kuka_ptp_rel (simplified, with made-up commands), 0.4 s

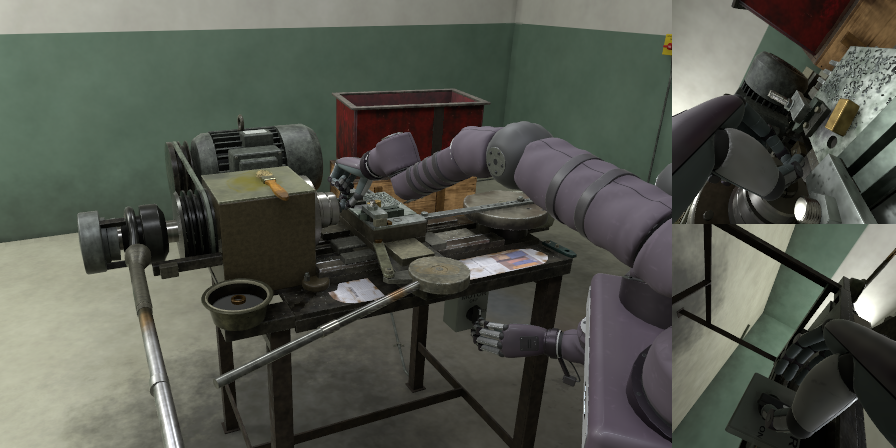R joints 109 86 28 128 -76 -58 -139, 364 -424 681, 69 -69 -21, 71 71 0, 40, tips 15 15 139, 21 69 141, 4 69 140, -12 70 136, -27 73 121. L joints -45 87 -10 46 -86 13 64, 731 -390 963, 48 0 -88, -59 74 -32, 0, tips 27 -40 135, 17 -37 135, 7 -36 73, -9 -34 63, -22 -33 57. Torso joints 573. Camera 247 808 1439, 36 -86 -38, -92 -39 0

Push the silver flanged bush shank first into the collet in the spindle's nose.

R: PTP_REL {A1 -0.01, A2 0.00, A3 -0.01, A4 -0.07, A5 -0.07, A6 0.03, A7 0.14}
R: GRIP(39.7)
L: PTP_REL {A1 -1.75, A2 1.51, A3 1.84, A4 -1.83, A5 1.66, A6 2.85, A7 -1.69}
L: GRIP(19.1)
L: SET_thumb({thumb_x -0.1, thumb_y 19.8, thumb_z 0.7})
L: SET_index({index_x -2.0, index_y -21.1, index_z 1.7})
L: SET_middle({middle_x 0.2, middle_y -1.2, middle_z 4.1})
L: SET_ring({ring_x 0.2, ring_y 1.1, ring_z 5.5})
L: SET_little({little_x 0.0, little_y 1.0, little_z 4.7})
